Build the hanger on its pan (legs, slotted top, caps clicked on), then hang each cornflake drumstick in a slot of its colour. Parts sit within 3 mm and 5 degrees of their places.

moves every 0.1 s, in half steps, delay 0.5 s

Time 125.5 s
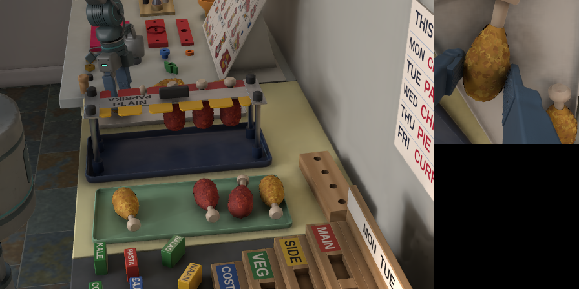C531 R432722678514599494538500592050e392574650

R514420404522512534500
R513426399524516537500
R513432394527522538500
R512436390528528540500
R510440388527532542500
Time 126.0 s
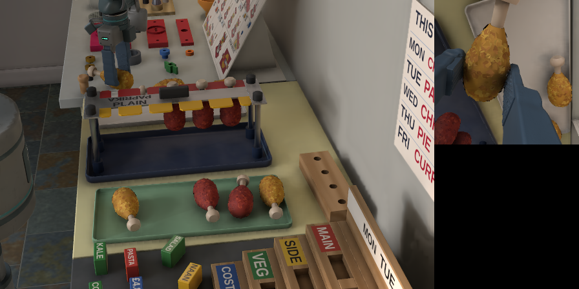C531 R434698667502600503540497591050e383560630

R508446388528534546500
R508456385529534550500
R508468381530534551500
R507492381530528551500
R508518385533524547500
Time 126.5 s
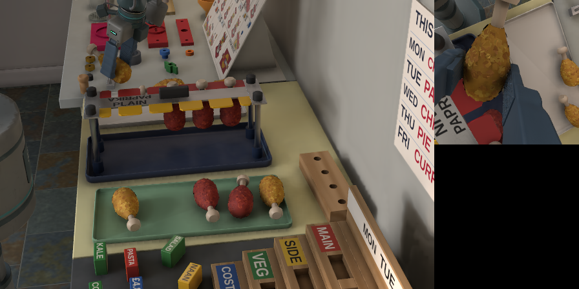C531 R438679641474592528556492582050e384557610

R508552399535516541500
R507578413533512530500
R506598430533508520500
R503606444530506512500
R502610463529504509500
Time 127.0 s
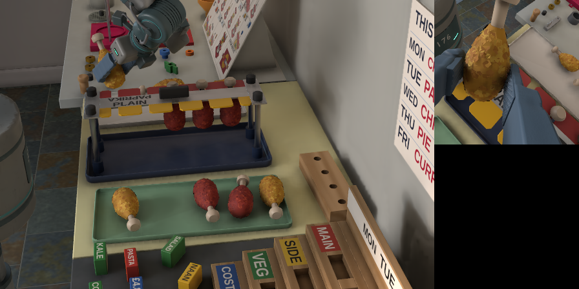C531 R440670612453565560579501561050e400566590

R499606484527504509500
R495586518521504507500
R491560545513504505500
R489530552506502501500
R490510541
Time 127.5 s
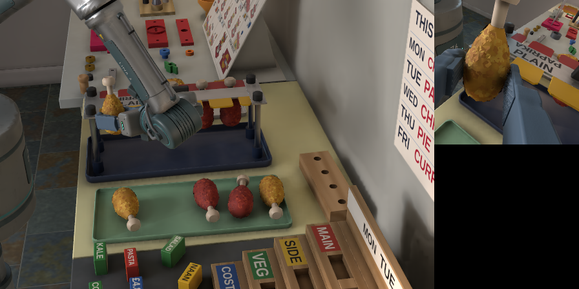C531 R443689590448532579584504554050e421596565

R494500520
hold
hold
hold
hold
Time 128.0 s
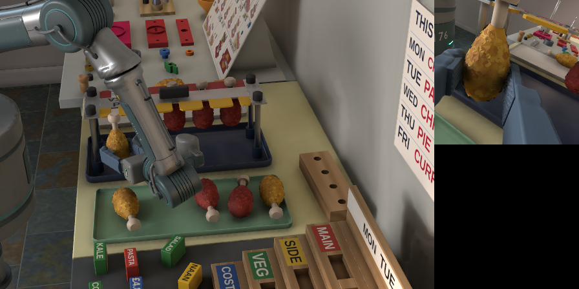C531 R443708595449515585586499551050e431617561

hold
R497498505
hold
R497498505
hold
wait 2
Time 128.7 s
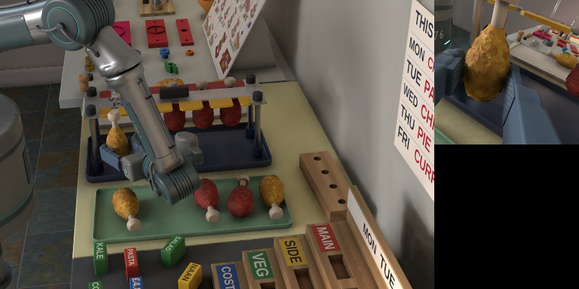C531 R443708597449515585586499551050e431617562

R497494515
R497492529
R494494542
R491496542
R491500535
R494502523
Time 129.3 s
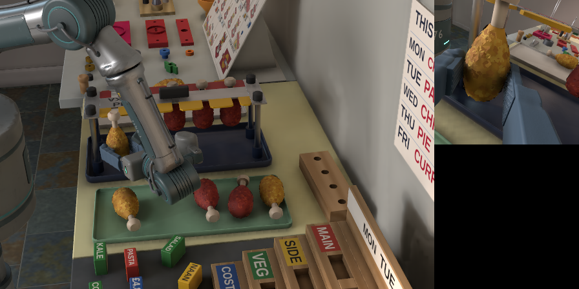C531 R442708599450515585586499551050e431617563

R497502512
hold
hold
hold
hold
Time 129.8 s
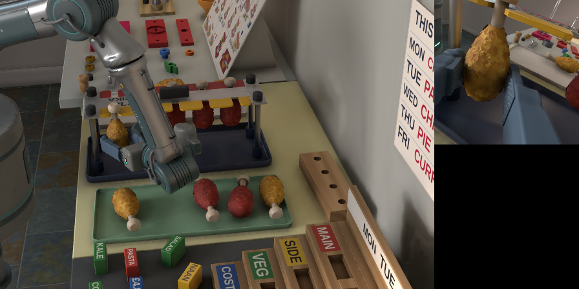C531 R441708607449515585586499551050e432615568

R499498502
hold
R499498502500500500510
R497496501500500500508
hold
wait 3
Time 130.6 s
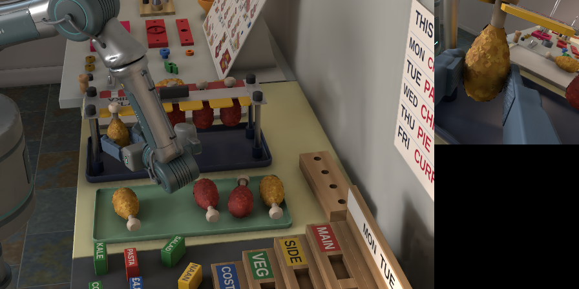C531 R442709608449515585586499551050e433615569

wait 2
R501498503
R504498501
R512498486
R519498467500500500503
R527500444494500498500
R529502431486502493500
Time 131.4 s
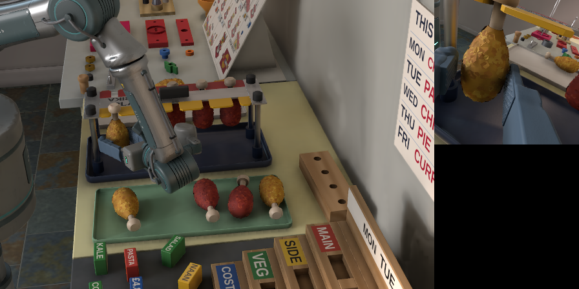C531 R442709608449515585586499551058e433615569

R515504429467504485500
R500508433447506476500
R496510423434510471500
R504510408431512468500
R509500399431514468500
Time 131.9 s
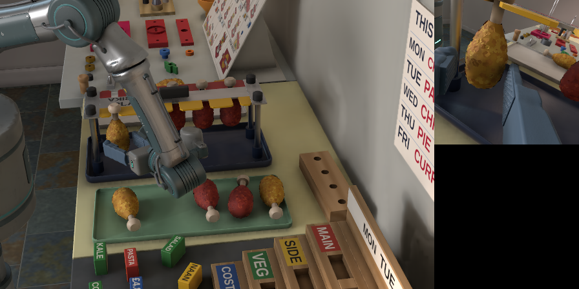C531 R446709602449516585586500551061e433617566

R510488402436514467500
R509488419447512472500
R507498438461510480500
R505514464476506489500
R502522484488502493500
